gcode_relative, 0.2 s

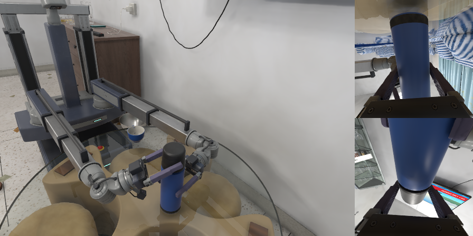R 894 66 680, 37 83 41, -92 40 1, 72. L 894 53 557, 14 -98 -10, 99 15 0, 72. Camera 1248 -248 1097, -65 57 -51, 63 77 6

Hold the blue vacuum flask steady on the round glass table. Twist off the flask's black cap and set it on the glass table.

T1 G91 G1 X-0.7 Y-0.1 Z0.1 A-0.1 B-0.2 C12.9 S62.4
T2 G91 G1 X0.0 Y-0.1 Z0.0 A0.0 B0.0 C0.0 S63.8
